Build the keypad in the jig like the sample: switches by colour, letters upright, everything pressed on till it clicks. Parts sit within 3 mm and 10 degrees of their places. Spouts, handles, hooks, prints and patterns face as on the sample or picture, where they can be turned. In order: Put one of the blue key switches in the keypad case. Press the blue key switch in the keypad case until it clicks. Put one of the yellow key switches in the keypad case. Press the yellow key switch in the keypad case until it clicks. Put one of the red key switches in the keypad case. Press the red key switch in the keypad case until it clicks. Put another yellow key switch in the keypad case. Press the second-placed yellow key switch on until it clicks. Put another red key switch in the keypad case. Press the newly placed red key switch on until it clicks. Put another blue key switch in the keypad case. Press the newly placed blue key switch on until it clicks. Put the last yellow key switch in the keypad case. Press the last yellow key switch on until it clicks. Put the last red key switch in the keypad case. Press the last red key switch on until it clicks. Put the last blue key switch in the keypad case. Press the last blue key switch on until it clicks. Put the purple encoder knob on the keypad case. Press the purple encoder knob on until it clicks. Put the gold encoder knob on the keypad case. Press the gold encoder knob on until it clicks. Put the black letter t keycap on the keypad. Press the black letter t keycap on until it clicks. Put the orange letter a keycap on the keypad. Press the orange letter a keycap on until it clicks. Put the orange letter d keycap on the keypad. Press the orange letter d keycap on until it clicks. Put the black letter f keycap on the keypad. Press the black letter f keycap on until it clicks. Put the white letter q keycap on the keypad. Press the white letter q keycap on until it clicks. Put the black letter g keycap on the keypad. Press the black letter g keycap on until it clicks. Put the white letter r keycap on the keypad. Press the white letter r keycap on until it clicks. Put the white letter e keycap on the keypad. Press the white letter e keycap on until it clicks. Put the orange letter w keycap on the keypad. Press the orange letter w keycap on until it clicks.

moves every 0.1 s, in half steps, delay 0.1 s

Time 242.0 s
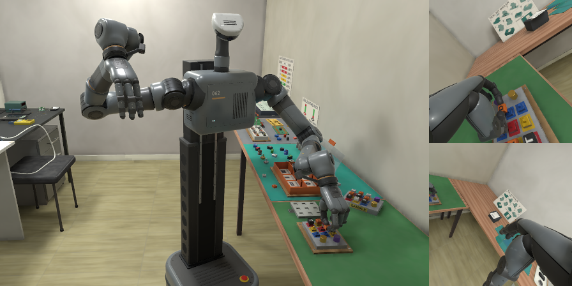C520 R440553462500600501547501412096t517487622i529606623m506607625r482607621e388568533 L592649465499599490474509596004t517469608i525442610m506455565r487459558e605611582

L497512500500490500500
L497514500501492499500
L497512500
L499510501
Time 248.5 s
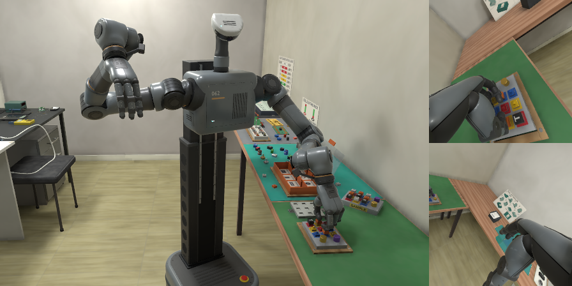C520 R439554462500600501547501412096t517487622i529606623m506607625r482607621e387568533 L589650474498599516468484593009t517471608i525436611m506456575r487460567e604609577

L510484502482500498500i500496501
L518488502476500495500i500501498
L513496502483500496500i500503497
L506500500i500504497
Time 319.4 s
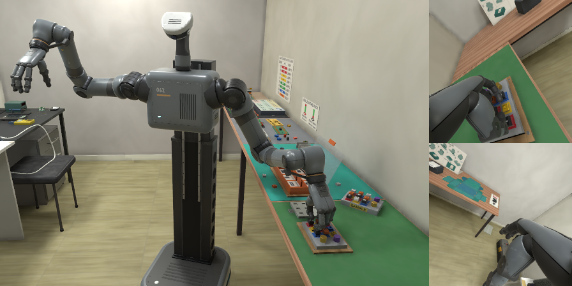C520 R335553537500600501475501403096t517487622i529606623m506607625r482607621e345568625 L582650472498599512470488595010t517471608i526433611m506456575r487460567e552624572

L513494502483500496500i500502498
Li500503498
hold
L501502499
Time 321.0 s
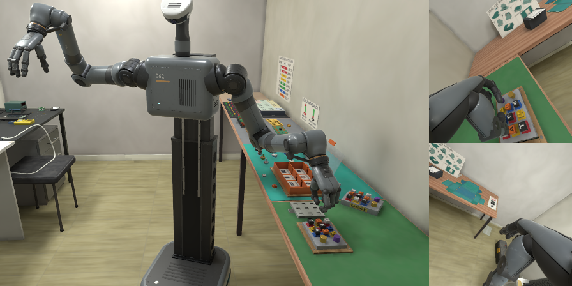C520 R335540537500600500475501403096t517487622i529606623m506607625r482607621e345554625 L584635472500600502470498595009t517472608i525436609m506456575r487460567e550610576

R500500500
Rm500499500
Rm500488501r501494501
Rm500457489r503467498
Ri500499500m500442465r505439475
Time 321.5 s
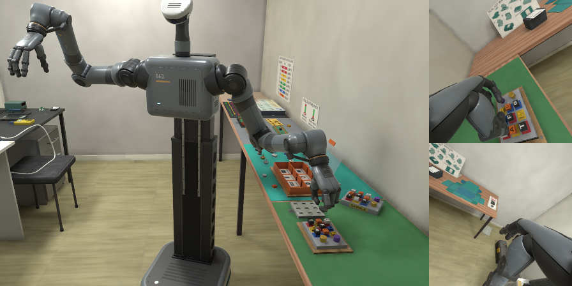C520 R335540537500600500475501403096t517487622i529606623m506599625r482603622e345554625 L584635472500600502470498595009t517472608i525436609m506456575r487460567e550610576

Rm500455456r504445454
Rm500479465r502469451
Rr500492472
Rm500498493r500498491
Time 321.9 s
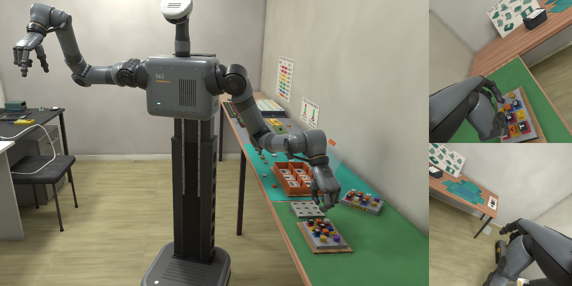C520 R335540537500600501475501403071t517487622i529605624m506545581r487541574e345554625 L584635472500600502470498595009t517472608i525436609m506456575r487460567e550610576

Rm500500496r500500495
R504504499500496500500t500505501i499490501m500500497 L494498503500504500500t500505500i500494500
R512514495500490500500t500510502i499485501 L486494508500512500500t500510500i501489500
R520532490500480500500t500510501i499485497 L474490516500524500500t501510501i501489500
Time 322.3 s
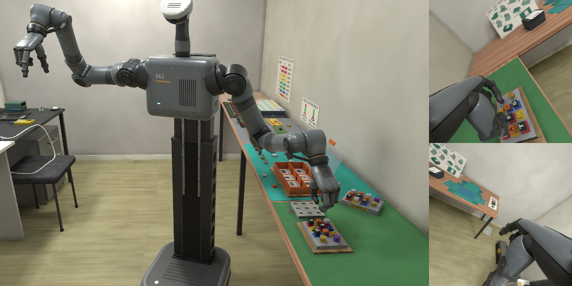C520 R336540537500600500477501403065t517490623i528599624m506544575r487540567e345554625 L583634472500600502472498596013t517474608i526433609m506456575r487460567e550610577

R533554483500468500500t500511500i499487490 L456482526499538501500t501508501
R545568478500458500500t500511494i499487485 L442476534499550501500t500504500
R551576475499454501500t500513488i499489488 L435472538499556501500t500502499
R554578473497452500500t500512485i499490494 L432472541499558501500
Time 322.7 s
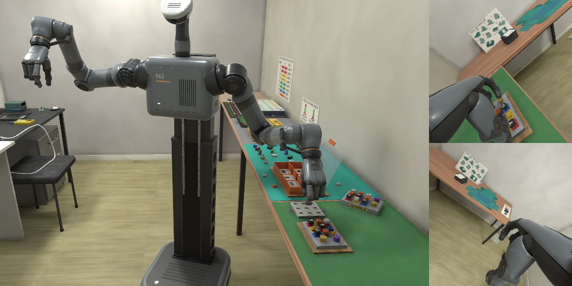C520 R344553533500600501503501400040t517505621i527579612m506544575r487540567e346560626 L573630479501600501503499600026t517483608i527424609m506456575r487460567e552607584

R554578473499450499500t500511489i499490499e507520502 L430472539499560501500
R554580473500450500500t500511495i499495500e504514502 L430472539500560503500
R554580473500452500500t500510498i500496499e500510494 L432472538500560503500
R555580474500450500500t500501499i500497499m500500499r500500499e495504488 L432474538500558503500
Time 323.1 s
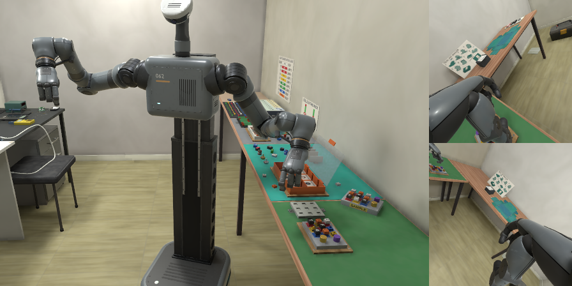C520 R356571527500600500540500408021t517519608i526569609m506544575r487540567e347565626 L558624488500600499546501589027t517483607i527424609m506456575r487460567e556602592

R554578473499450499500i500499500m500500499r500499500 L436476537500556503500
R554580473499450499500t500501500m500500501r500499500 L446478533501548501500
R554580473500452500500m500500501 L464484522501534501500
R554580473500452500500t500504500 L478490512501520504500
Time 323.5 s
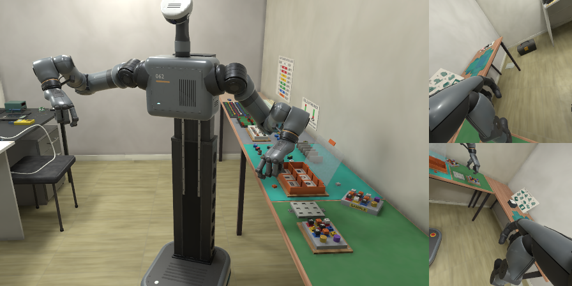C520 R368588521501600500571500430018t517521608i526568609m506544575r487540567e345565622 L545619495500600498575501566027t517483607i527424609m506456575r487460567e560598594

R554578473497450500500t500501500i500498500m500500499r500501500
R554578473497450500500t500501499i500497499m500500497r500501498 L497500500
R554578473499450499500t500501500i500499500m500500499r500501500
R551576472499452499500t500501500i500501500m500500501
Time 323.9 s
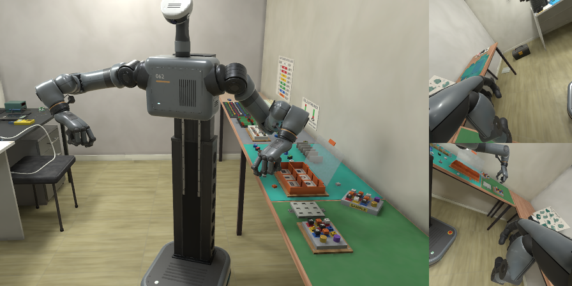C520 R380606516501600500592499461015t517524607i526566609m506544574r487540566e341562611 L543618496498600499579502561027t517483607i527424609m506456575r487460567e561598594

R549572474500456500500r500500501
R543562479500462500500
R530542486500474500500
R517524492500486500500
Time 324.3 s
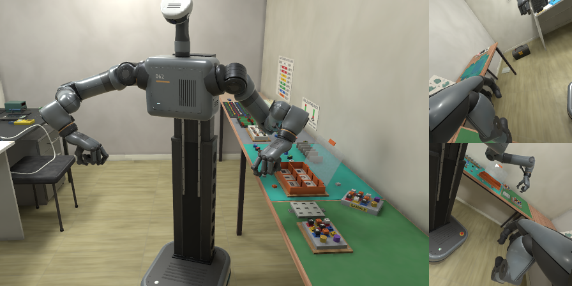C520 R390621510501600501600499494014t517525607i526567609m506544575r487541567e340572593 L543618496498600499579502561027t517483607i527424609m506456575r487460567e560598594

R507510499499494499500
hold
hold
hold
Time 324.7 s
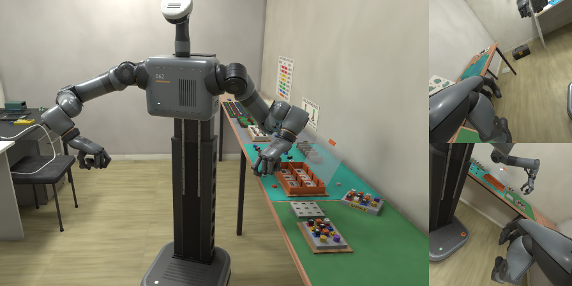C520 R391623510502600500600498496014t517525607i526567609m506544575r487541567e341573591 L543618496498600499579503561027t517483607i527424609m506456575r487460567e560598594

B500500501
B501500505
B502500510
B503500517
B504500523
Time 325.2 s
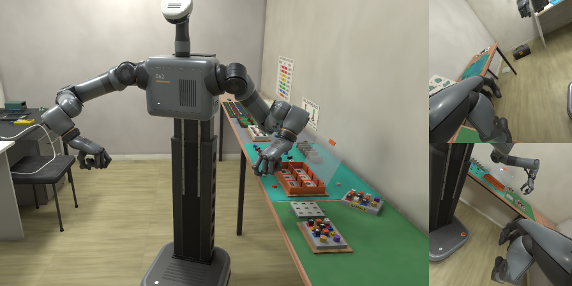C520 R392623509502600500600498497014t517525607i526567609m506544575r487541567e341573590 L544618497498600499578503562027t517483607i527424609m506456575r487460567e560598594

R501500499 L503500500 B506500529
B507500534
R501500499 B507500538
R501500499 B508500543
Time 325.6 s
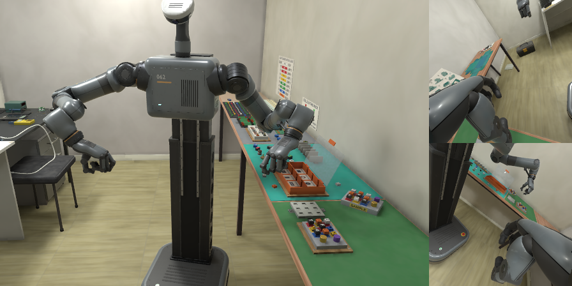C520 R399623501502600500600498506014t517525607i526567609m506544575r487541567e341573577 L552618501498600499573502569027t517483607i527424609m506456575r487460567e560598600

B509500548
B511501553
R501500499 B511501557
B512501561
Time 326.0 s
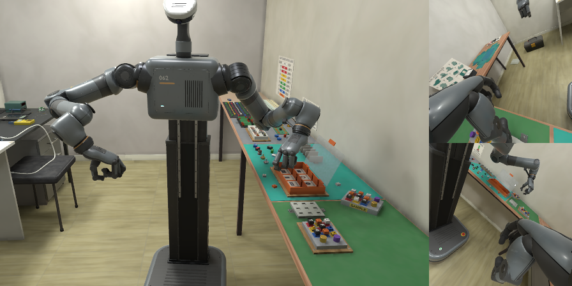C520 R412623488502600501598498520014t517525607i526567609m506544575r487541567e344573555 L564618511498600498562503578027t517483607i527424609m506456575r487460567e557598609

L501500501 B513501564
R501500501499498501500 B514501568
B514501572
R501500499500500500500 B514501576
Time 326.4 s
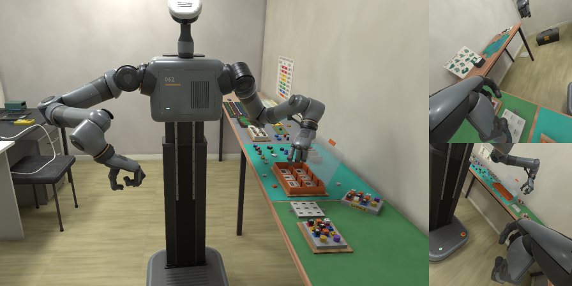C520 R433623474501600501592498539014t517525607i526567609m506544575r487541567e353573527 L577618525498600498546502589027t517483607i527424609m506456575r487460567e552598620

B515501578
B516501580
B516501581
L500500500501500499500 B516502584
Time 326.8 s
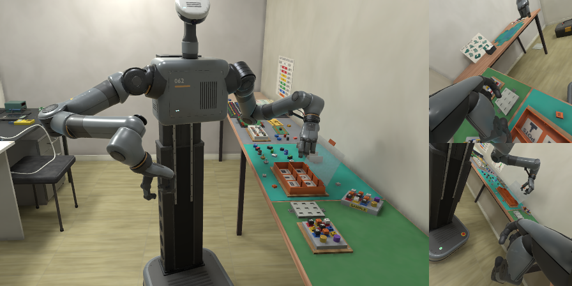C520 R461623463501600501581498559014t517525607i526567609m506544575r487541567e371573495 L589618546499600498524503597027t517483607i527424609m506456575r487460567e542598633

B517502585
B517502585
B517502584
B517502585
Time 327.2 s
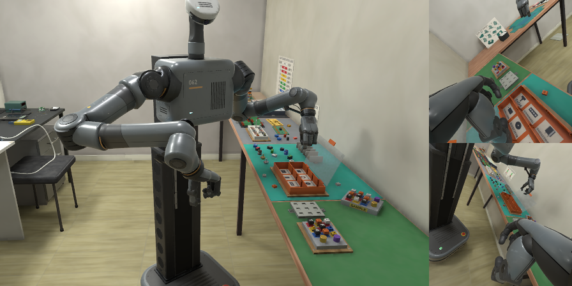C520 R495623458501600501563498578014t517525607i526567609m506544575r487541567e399573467 L597618572500600498499502600027t517483607i527424609m506456575r487460567e529598644

B516502584
B516502583
B516502582
B516502580
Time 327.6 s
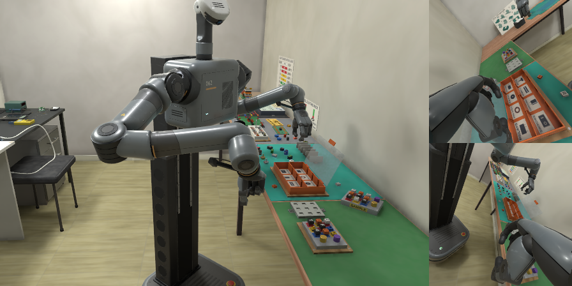C520 R528623463500600502540498591014t517525607i526567609m506544575r487541567e434573446 L597618599500600498473502596027t517483607i527424609m506456575r487460567e513598651

B516502579
B515502577
B515502575
B514502572
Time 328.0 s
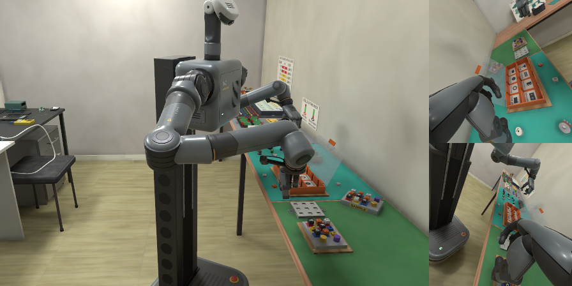C520 R557623474500600502517498599014t517525607i526567609m506544575r487541567e470573435 L591618623501600498450502587027t517483607i527424609m506456575r487460567e497598653

B513502568
B512502564
B512502561
L500500500 B511501557
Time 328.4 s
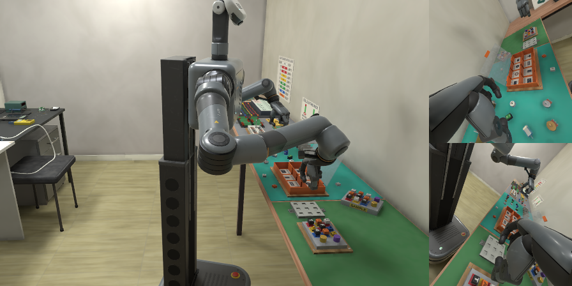C520 R580623490500600502496498600014t517525607i526567609m506544575r487541567e503573434 L582618643501600498433502574027t517483607i527424609m506456575r487460567e483598652

B510501553
B509501548
B509501545
R499498499 B508501540
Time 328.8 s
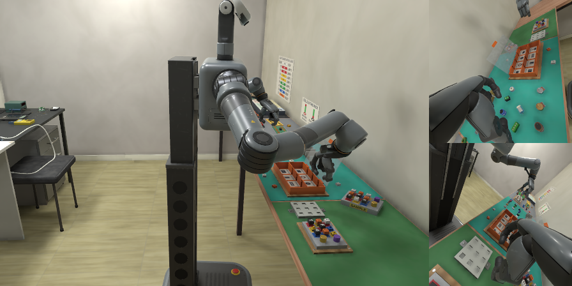C520 R595623506499600502479498598014t517525607i526567609m506544575r487541567e528573437 L571618656501600499422502562027t517483607i527424609m506456575r487460567e473598650

R499500499 B506501534
R499500499 B505501528
B504501524
B503501519
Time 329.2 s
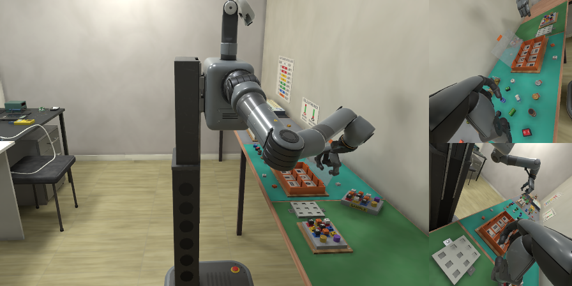C520 R603623517499600501469498595014t517525607i526567609m506544575r487541567e544573441 L564618664501600499415502553027t517483607i527424609m506456575r487460567e467598647

L501500499 B502501513
R499500499 B501501508
hold
hold
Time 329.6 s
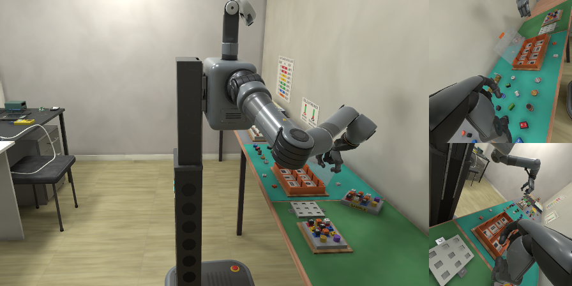C520 R606623521499600501465498594014t517525607i526567609m506544575r487541567e549573443 L561618667501600499413502550027t517483607i527424609m506456575r487460567e464598646

hold
hold
hold
R494502508500496500500 B500500500
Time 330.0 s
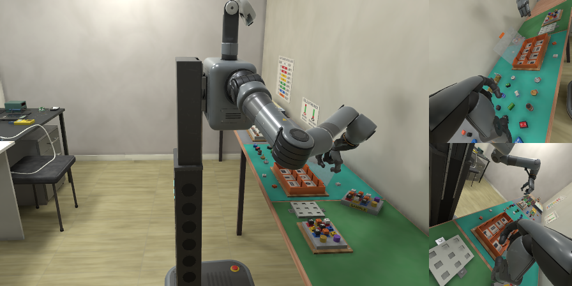C520 R606623521499600502465498594014t517525607i526567609m506544575r487541567e550573443 L560618667501600499413502550027t517483607i527424609m506456575r487460567e464598646

R486506518500492500500
R473512536500484500500
R461518555500478500500
R449524569500472500500
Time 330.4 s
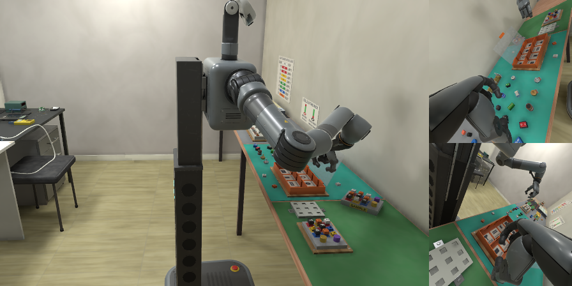C520 R601625527499600502457498590014t517525607i526567609m506544575r487541567e551575445 L560618667501600499413502550027t517483607i527424609m506456575r487460567e464598646

R444528575500468500500
R443530577500466500500
R443530577500466500500
R441534578500466500500
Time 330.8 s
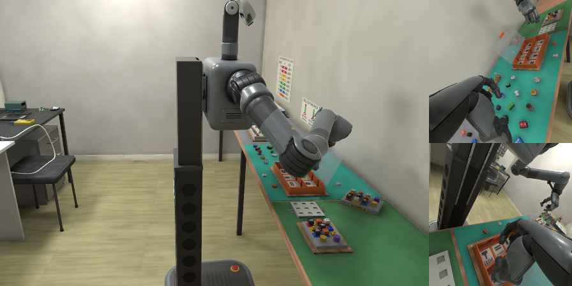C520 R587632545499600501434498575014t517525607i526567609m506544575r487541567e559585455 L560618667501600499413502550027t517483607i527424609m506456575r487460567e464598646

R443536577500468500500
R443536577500468500500
R443536577500468500500
R444538575500468500500
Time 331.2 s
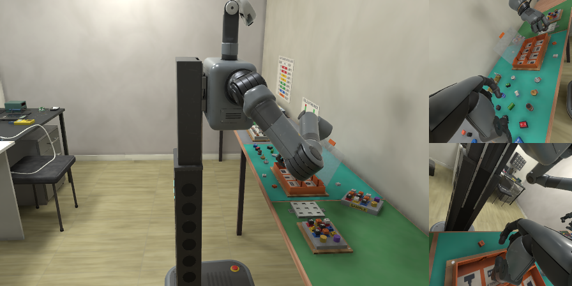C520 R575640562498600500417499556014t517525607i526567609m506544575r487541567e567594469 L560618667501600499413502550027t517483607i527424609m506456575r487460567e464598646

R443538577503468500500
R444536573503468500500
R446536568500470500500
R453534562500474500500
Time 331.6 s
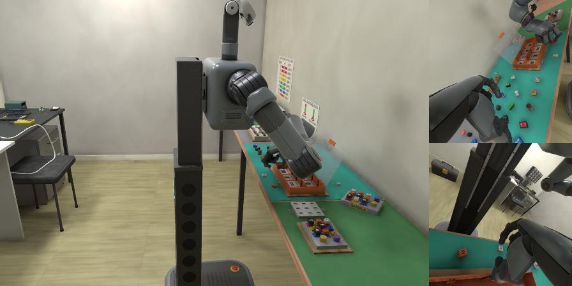C520 R564647576498600500407498537014t517525607i526567609m506544575r487541567e570599482 L560618667501600499413502550027t517483607i527424609m506456575r487460567e464598646

R461530552500478500500
R473528536501484499500
R484528521503492500500
R494522508501496501500
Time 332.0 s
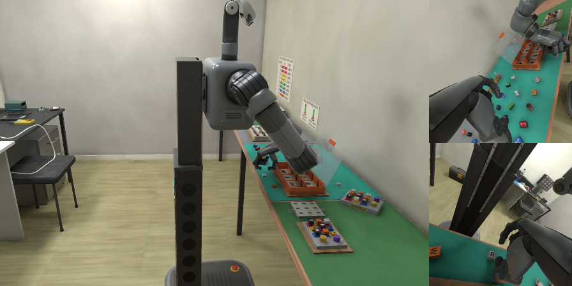C520 R557654586499600500403499523014t517525607i526567609m506544575r487541567e572602497 L560618667501600499413502550027t517483607i527424609m506456575r487460567e464598646

R499514501
R500506500
hold
hold
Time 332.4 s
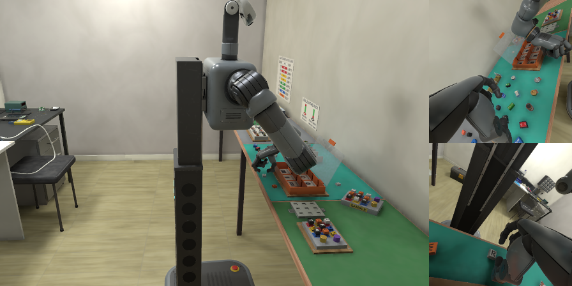C520 R556657587498600500402498522014t517525607i526567609m506544575r487541567e572602498 L560618667501600499413502550027t517483607i527424609m506456575r487460567e464598646

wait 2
R500506494
R502512490500502500500
R503520492
R503524494
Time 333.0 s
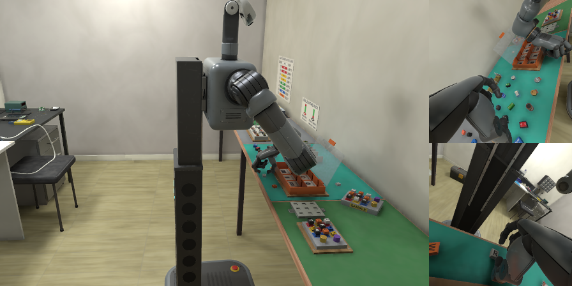C520 R556658586498600500403498522014t517525607i526567609m506544575r487541567e571602497 L560618667501600499413502550027t517483607i527424609m506456575r487460567e464598646

R500522497
R499516499
hold
hold
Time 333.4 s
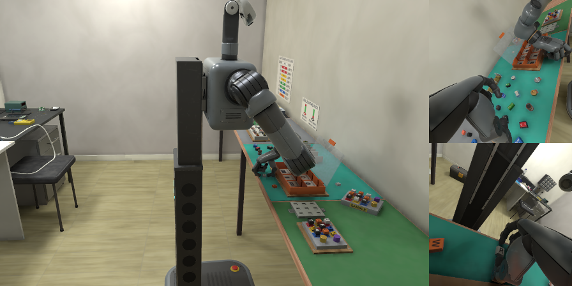C520 R556662585498600500403498522014t517525607i526567608m506544575r487541567e571603497 L560618667501600499413502550027t517483607i527424609m506456575r487460567e464598646

Rt500500501i500501501
R500508500500500500500
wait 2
Rt499500502e510492499
R500506500500500500500e537470499
Ri500501502e557450502
